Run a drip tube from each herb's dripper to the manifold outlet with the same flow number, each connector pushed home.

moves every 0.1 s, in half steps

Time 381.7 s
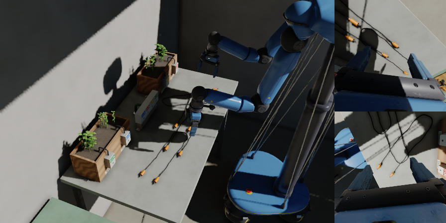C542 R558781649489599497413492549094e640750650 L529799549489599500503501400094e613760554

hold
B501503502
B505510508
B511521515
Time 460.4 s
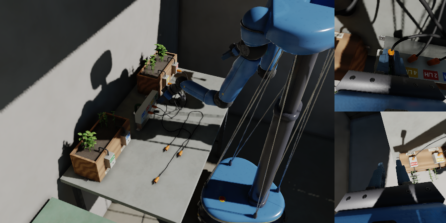C542 R596798724434570528461500408030e640762629 L486822634443579524461499408014e568758561

hold
L461492517
hold
hold
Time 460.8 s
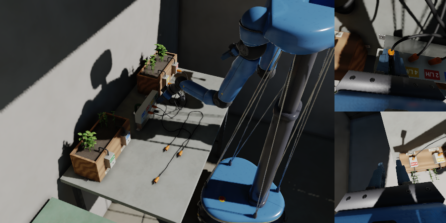C542 R596798725435570528461500408030e640762629 L485822635443578524461499408014e567758561

L463492516
L461492517
hold
L465492516
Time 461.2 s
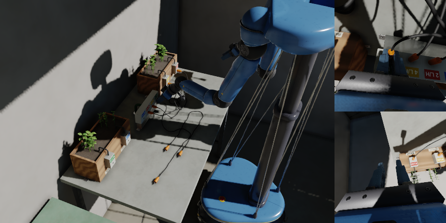C542 R596798724434570528461500408030e640762629 L485822635443579524461499408014e567758561

L483496507503498505500
L504500499502498501500
L507502496
L507502496500500500500
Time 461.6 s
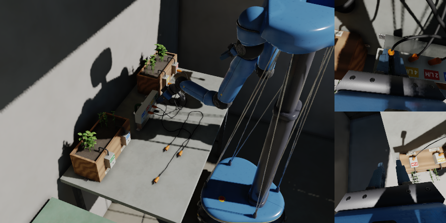C542 R594799725435571528461500408030e640762629 L485822635442578524462500408014e569759560

hold
hold
L505502497499500498516
hold
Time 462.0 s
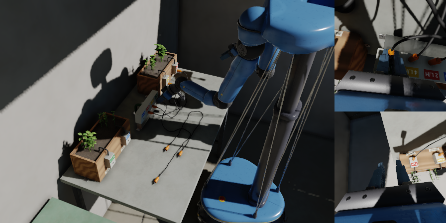C542 R595799725435570528461500408030e640762629 L485822635442578524461500408015e569759560

hold
hold
hold
hold
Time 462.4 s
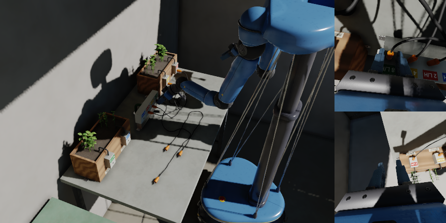C542 R595799725435570528461500408030e640762629 L486822634442578524461500408030e569759560

hold
hold
hold
L507490496
